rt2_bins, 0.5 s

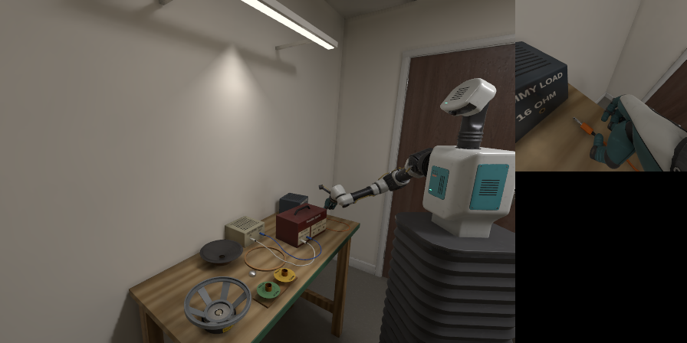R 317 -641 51, 35 -12 -93, -33 -94 0, 13, tips 17 27 106, 18 67 108, 6 43 74, -10 40 66, -21 39 59. Base. Camera 681 849 646, 5 -98 -22, -100 -5 0

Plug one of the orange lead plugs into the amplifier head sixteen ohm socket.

0 135 120 106 127 127 131 219 128 128 128 128 128 128 128 128 128 128 128 128 128 128 128 128 128 128
